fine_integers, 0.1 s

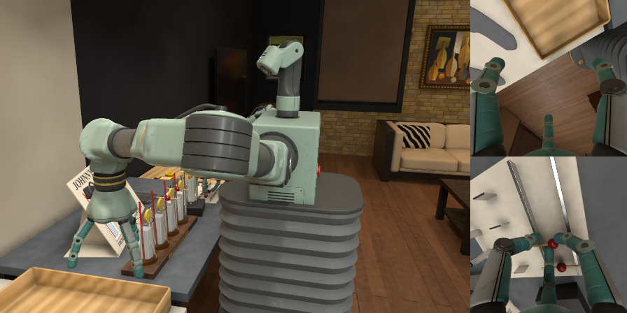R 440 -593 41, 18 -19 -97, -65 71 -26, 23, tips 0 -22 147, 16 10 149, -15 10 149. L 320 438 272, 0 0 -100, 0 -100 0, 142, tips 0 82 147, 71 -41 147, -71 -41 147. Base. Camera -65 1047 670, 21 -94 -26, -97 -22 1
44017,-59285,4113,-10936,28189,-3708,2292,0,-2202,14653,1587,959,14869,-1487,982,14937,31985,43838,27192,31407,3,-39,14210,0,8200,14657,7109,-4105,14653,-7107,-4105,14654,0,0,0

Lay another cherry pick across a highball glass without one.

44093,-58214,8560,-10929,28181,-3717,765,0,-2144,14656,1205,946,14756,-1062,958,14815,31983,43815,27211,31404,3,-38,14210,0,8201,14656,7109,-4104,14653,-7108,-4105,14653,5,-11,-2
